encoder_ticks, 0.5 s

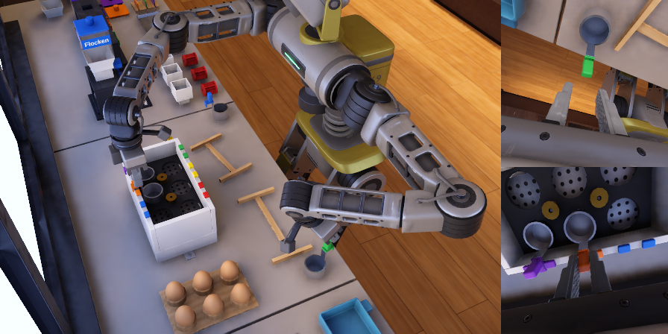R joints 95 1 -100 56 -81 84 -126, 531 14 169, 0 0 -100, 0 100 0, 15. L joints 106 93 -120 134 -76 99 53, 179 326 142, -49 -10 -87, 20 -98 0, 33. Torso joints 406. Base. Camera 629 900 1070, -29 -64 -71, -91 41 0
3127,2059,911,2686,1131,3009,619,15,3259,3106,687,3569,1182,3177,2651,33,406,0,0,2048

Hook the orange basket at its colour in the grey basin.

3115,2058,906,2684,1125,2999,618,0,3259,3106,687,3569,1182,3177,2651,33,407,0,0,2048
